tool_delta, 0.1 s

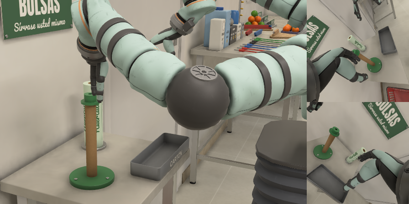R 22 232 1080, 0 100 0, -92 0 38, 81, tips 13 -10 103, 18 89 104, 3 90 105. L -114 249 868, 1 100 -1, 20 -1 -98, 43, tips 12 -12 104, 18 -68 105, 4 -67 105. Base. Camera 519, 1 29 96, 100 -2 0

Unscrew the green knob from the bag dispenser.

R500500500 L495458501501499519501t500500500i500500500m500500500 B500500500
